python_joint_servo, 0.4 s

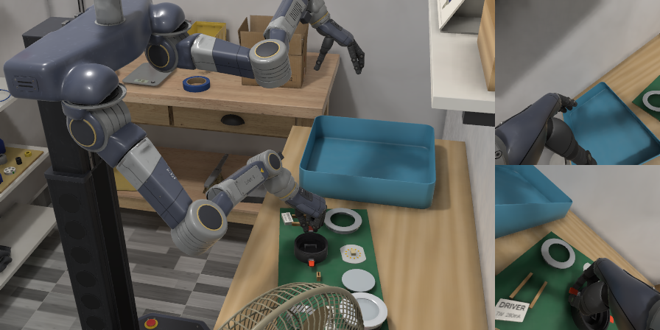R joints 12 51 -91 82 15 -67 74, 497 55 870, 3 5 -100, 99 15 3, 1, tips 15 35 125, 16 58 126, 7 45 64, -10 42 56, -22 42 51. L joints -12 93 71 91 -57 -100 -71, 512 400 1181, 0 0 -100, -100 0 0, 96, tips 15 12 123, 21 -106 124, 4 -106 125, -13 -107 122, -28 -104 102. Torso joints 661. Base. Camera 650 -1193 1839, -21 82 -52, 97 23 -2
right.servo_j([0.209, 0.893, -1.597, 1.432, 0.258, -1.173, 1.298])
right.gripper.move(0.001)
right.move_thumb(0.015, 0.035, 0.125)
right.move_index(0.016, 0.058, 0.126)
right.move_middle(0.007, 0.045, 0.064)
right.move_ring(-0.010, 0.042, 0.056)
right.move_little(-0.022, 0.042, 0.051)
left.servo_j([-0.204, 1.632, 1.235, 1.593, -0.995, -1.742, -1.243])
left.gripper.move(0.096)
left.move_thumb(0.015, 0.012, 0.123)
left.move_index(0.021, -0.106, 0.124)
left.move_middle(0.004, -0.106, 0.125)
left.move_ring(-0.013, -0.107, 0.122)
left.move_little(-0.028, -0.104, 0.102)
torso.move(0.661)
base.move(0.000, 0.000, 0.000)

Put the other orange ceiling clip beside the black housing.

right.servo_j([0.204, 0.869, -1.605, 1.404, 0.222, -1.152, 1.317])
right.gripper.move(0.000)
right.move_thumb(0.017, 0.045, 0.122)
right.move_index(0.018, 0.047, 0.123)
